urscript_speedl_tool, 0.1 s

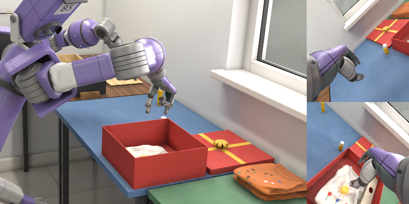R 46 566 1614, -19 98 -9, 78 21 59, 44, tips 15 6 124, 15 87 125, 7 43 74, -10 41 66. L -67 538 1927, 0 100 0, -98 0 -20, 34, tips 15 -22 124, 21 -71 125, 4 -71 125, -13 -71 121. Base. Camera 753, 2 32 95, 100 -6 0

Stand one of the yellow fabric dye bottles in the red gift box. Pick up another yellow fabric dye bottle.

speedl(in_tool([0.000, 0.000, 0.000, 0.00, 0.00, 0.00]), a=5) # right
rq_move(139) # right
set_thumb([0.000, 0.000, 0.000]) # right
set_index([0.000, 0.000, 0.000]) # right
set_middle([0.000, 0.000, 0.000]) # right
set_ring([0.000, 0.000, 0.000]) # right
speedl(in_tool([0.000, 0.000, 0.000, 0.00, 0.00, 0.00]), a=5) # left
rq_move(164) # left
set_thumb([0.000, 0.000, 0.000]) # left
set_index([0.000, 0.000, 0.000]) # left
set_middle([0.000, 0.000, 0.000]) # left
set_ring([0.000, 0.000, 0.000]) # left
set_base([0.052, 0.100, 0.03])
